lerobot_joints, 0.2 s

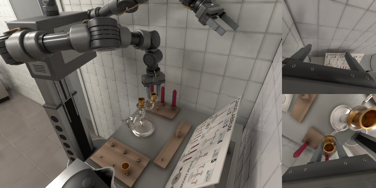R joints 99 -5 -113 72 -70 15 42, 558 -1 1035, 0 0 -100, -81 -58 0, 41. L joints 116 -22 131 31 48 2 47, 846 4 1371, 75 -40 -53, -46 -89 2, 110. Torso joints 855. Camera 742 -690 1507, -29 79 -54, 95 31 -5
{"right_j1.pos": 98.8, "right_j2.pos": -4.9, "right_j3.pos": -112.6, "right_j4.pos": 72.1, "right_j5.pos": -70.2, "right_j6.pos": 15.4, "right_j7.pos": 42.3, "right_grip.pos": 38, "left_j1.pos": 115.7, "left_j2.pos": -22.2, "left_j3.pos": 131.4, "left_j4.pos": 30.6, "left_j5.pos": 47.5, "left_j6.pos": 2.2, "left_j7.pos": 47.0, "left_grip.pos": 100, "t1.pos": 854.9}

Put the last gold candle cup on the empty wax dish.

{"right_j1.pos": 101.5, "right_j2.pos": -4.2, "right_j3.pos": -111.9, "right_j4.pos": 73.8, "right_j5.pos": -71.2, "right_j6.pos": 17.2, "right_j7.pos": 42.7, "right_grip.pos": 38, "left_j1.pos": 115.8, "left_j2.pos": -22.4, "left_j3.pos": 131.3, "left_j4.pos": 31.0, "left_j5.pos": 47.5, "left_j6.pos": 1.9, "left_j7.pos": 46.9, "left_grip.pos": 100, "t1.pos": 855.7}
